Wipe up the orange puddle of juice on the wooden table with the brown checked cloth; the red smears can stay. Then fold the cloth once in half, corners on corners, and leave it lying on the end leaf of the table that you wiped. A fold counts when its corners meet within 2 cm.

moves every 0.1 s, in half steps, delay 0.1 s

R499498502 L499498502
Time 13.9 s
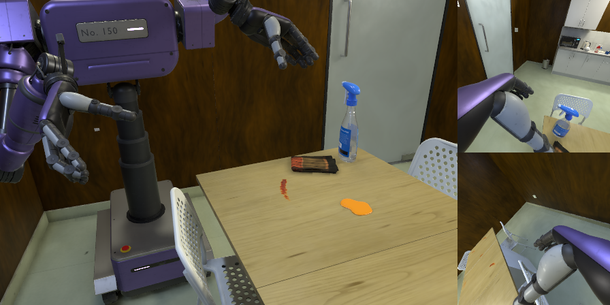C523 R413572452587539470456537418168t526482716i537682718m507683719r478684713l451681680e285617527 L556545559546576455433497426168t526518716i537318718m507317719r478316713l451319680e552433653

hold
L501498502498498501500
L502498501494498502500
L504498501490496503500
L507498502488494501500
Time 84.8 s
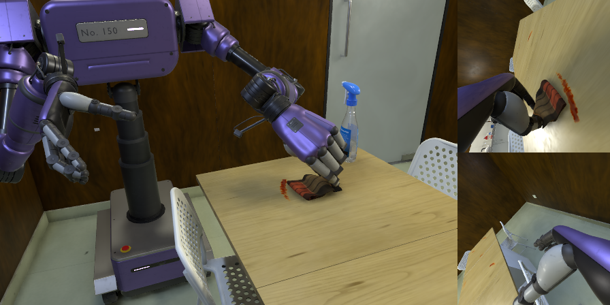C523 R413572452587539470456537418168t526481716i537682718m507683719r478684713l451681680e286617527 L566621478558580517469502595011t526445718i527391720m511423627r483430615l463432604e554584612

Lt500499500
Lm500501502
hold
L501496502
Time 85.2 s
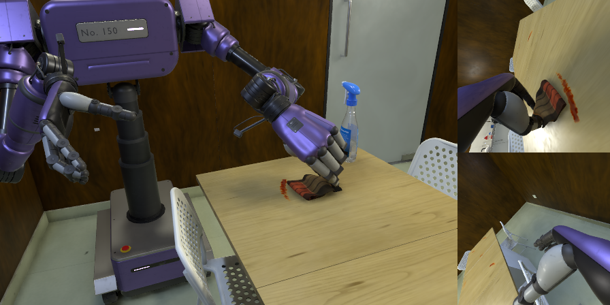C523 R413572452587539470456537418168t526481716i537682718m507683719r478684713l451681680e286617527 L566621478558580517469502595009t526444718i527392719m511424630r483430615l463432604e554584612

L503490503
L505484505
L503486503
hold
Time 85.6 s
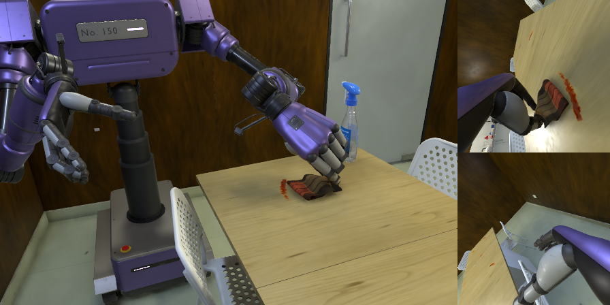C523 R413572452587539470456537418168t526481716i537682718m507683719r478684713l451681680e286617527 L567619479558580517469502595009t526444718i527392719m511424630r483430615l463432604e554584612

hold
hold
Lt500496500i500504500
Lt500495500
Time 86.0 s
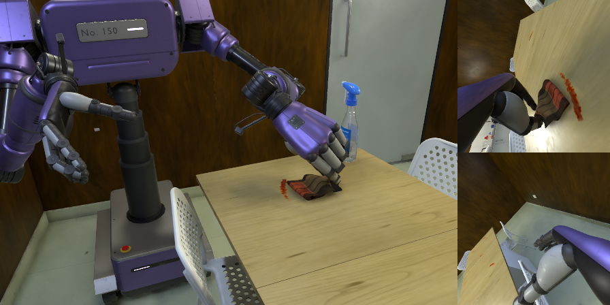C523 R413572452587539470456537418168t526481716i537682718m507683719r478684713l451681680e286617527 L567619479558580517469502595008t526443718i527393720m511424630r483430615l463432604e554584612

Li500505500
Lt500497499i500503499
Lt501489497i502511497m500500496r500499496l500499497
Lt500497499i500503499m500500499r500500499l501500500
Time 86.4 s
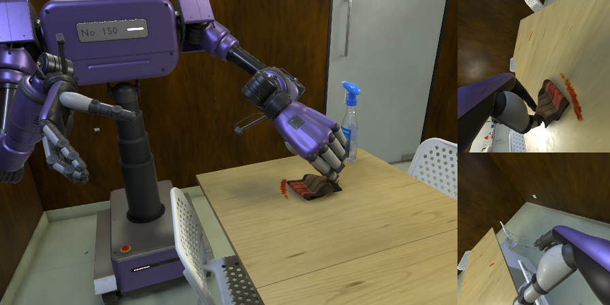C523 R413572452587539470456537418168t526481716i537682718m507683719r478684713l451681680e286617527 L567619479558580517469502595000t527438717i528398719m511424630r483430615l463432604e554584612

Lt500492498i501508498m500500496r500499497l501500497
Lt501487496i502513496m500500494r500500495l501499496
Lt502481494i503519493l501499496
Lt503474490i505525489m500500494r500500495l501499496
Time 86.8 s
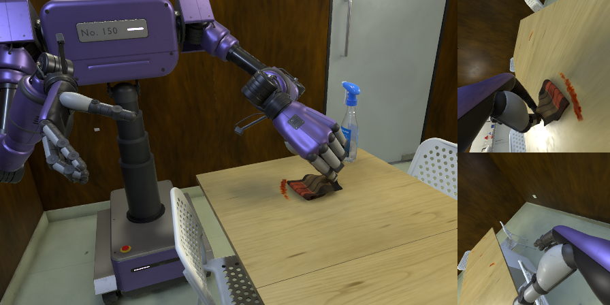C523 R413572452587539470456537418168t526481716i537682718m507683719r478684713l451681680e286617527 L567619479558580517469502595000t526432716i529405718m511424624r483429610l463431599e554584612

Lt503472490i505527489m500500495r500499495l501499496
Lt503472489m500500495r500499495l501499496
Li504528488m500500495r500499495l500499496
Lt503471489m500500495r499499495l500499496
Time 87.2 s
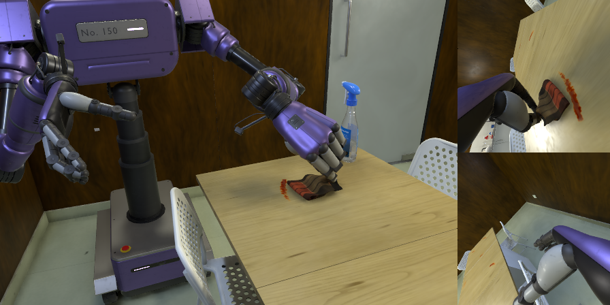C523 R413572452587539470456537418168t526481716i537682718m507683719r478684713l451681680e286617527 L567619479558580517469502595000t527431716i529405718m512423617r483429604l463429594e554584612

Lm500500495r499499495l500499496
Li505529488m500499495r499498497l500499497
Lr500498498l500498498
Lm500498498r500497498l500499499
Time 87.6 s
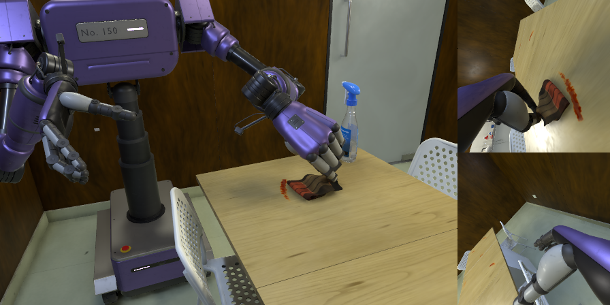C523 R413572452587539470456537418168t526481716i537682718m507683719r478684713l451681680e286617527 L567619479558580517469502595000t526431716i529405718m512422611r483428599l462428590e554584612

L499486502t503470489
L496470501r499498499
L494460500
L491460498i506530487
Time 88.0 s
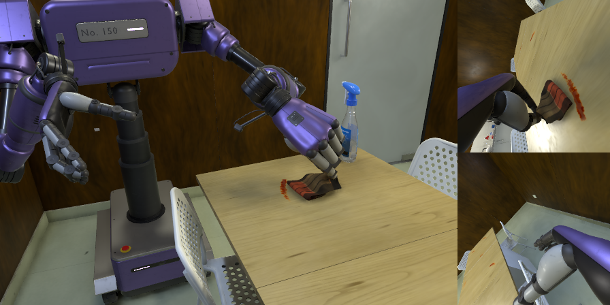C523 R413572452587539470456537418168t526481716i537682718m507683719r478684713l451681680e286617527 L567614478558580517469502595000t526431716i529405718m512421610r482425598l461427589e555582611

L489462497t504470488
L484462496
L480464495
L478466496i495528487
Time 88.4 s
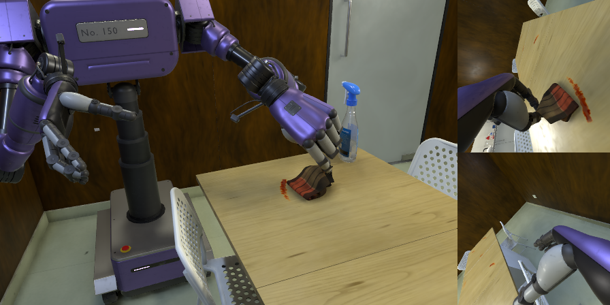C523 R413572452587539470456537418168t526481716i537682718m507683719r478684713l451681680e286617527 L564608477557580516469502595000t525429716i539407718m512421610r482425598l461427589e554581608

L482476496
hold
Lt510473490i502529487
Lt511472490
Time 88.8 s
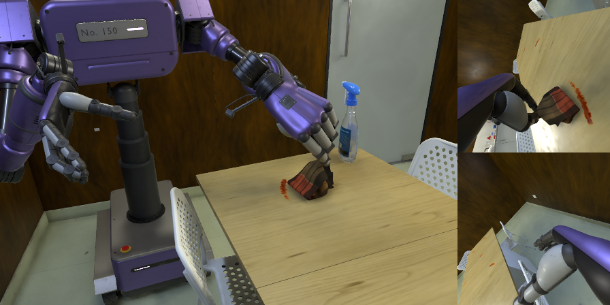C523 R413572452587539470456537418168t526481716i537682718m507683719r478684713l451681680e286617527 L561604477558580517469502595000t519428715i532406718m512421610r482425598l461427589e553580605

hold
Li494526488
hold
hold
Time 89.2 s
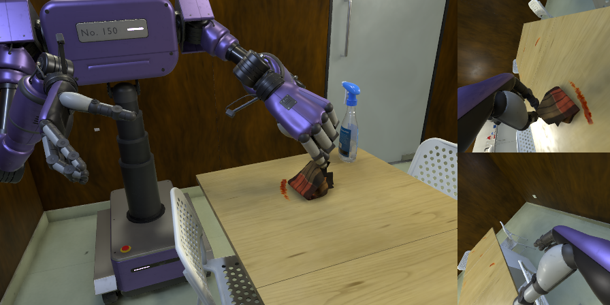C523 R413572452587539470456537418168t526481716i537682718m507683719r478684713l451681680e286617527 L561604477558580517469502595000t518423714i539409718m512421610r482425598l461427589e553580604

Li496527487
hold
hold
Li493523489
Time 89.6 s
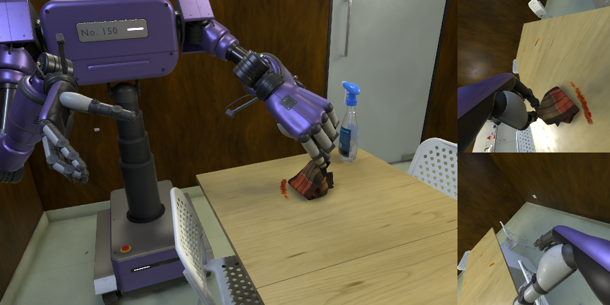C523 R413572452587539470456537418168t526481716i537682718m507683719r478684713l451681680e286617527 L561604477558580517469502595000t518420713i542414717m512421610r482425598l461427589e553580604

hold
hold
Li495521490
Lt514483494
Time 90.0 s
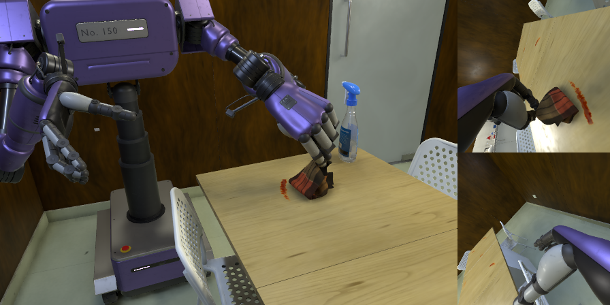C523 R413572452587539470456537418168t526481716i537682718m507683719r478684713l451681680e286617527 L561604477558580517469502595000t515416711i540415716m512421610r482425598l461427589e553580604

hold
Li493507496
Lt507496499
Li495507496
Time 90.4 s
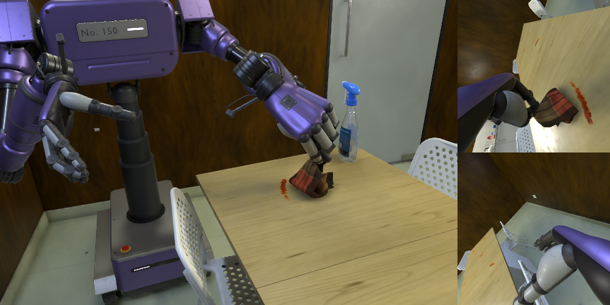C523 R413572452587539470456537418168t526481716i537682718m507683719r478684713l451681680e286617527 L561604477558580517469502595000t519405707i536426712m512420610r482425598l461427589e553580604

Li500511494m500501500
hold
hold
Li502510495
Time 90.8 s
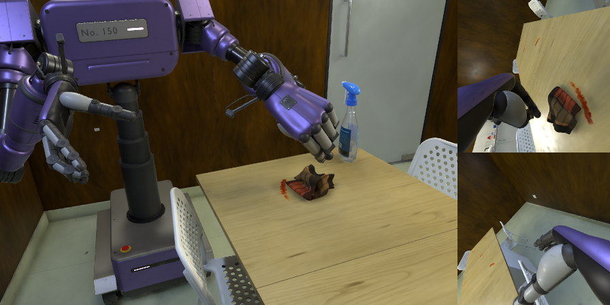C523 R413572452587539470456537418168t526481716i537682718m507683719r478684713l451681680e286617527 L561604477558580517469502595000t513407707i532426711m511420609r482425598l461427589e553580604

hold
hold
Lt514497500i501506497m500500497r500498497l500499498
Lt510501501i501501500m500499497r500499497l499499498
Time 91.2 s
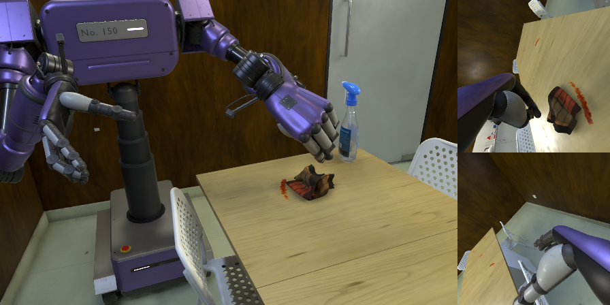C523 R413572452587539470456537418168t526481716i537682718m507683719r478684713l451681680e286617527 L561604477558580517469502595000t513407707i533426711m511420609r482425597l461426589e553580604

L492502508t508507503i500495503m500500499r500500499l500500499
L481506515t506524507i499480507m500503508r501503507l501504505
L474510519t507537509i499470508m500506513r501505515l502505509
L473510522t506539509i497462509m500504519r501503511l502504515
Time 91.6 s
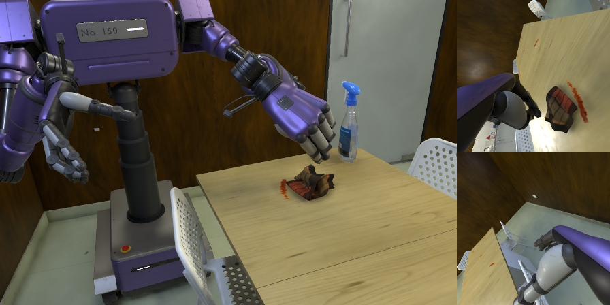C523 R413572452587539470456537418168t526481716i537682718m507683719r478684713l451681680e286617527 L559605478557580516469503595000t513413708i533423713m511421612r483427600l461429591e553581605

L473510522t508532506i498469507m500502514r500501506l501502511
L475510521t504513502i498486502m500499509r500500504e491506490
L481506515t504505501i498495500r499500504l501500502
L491502506i497498499r499500504
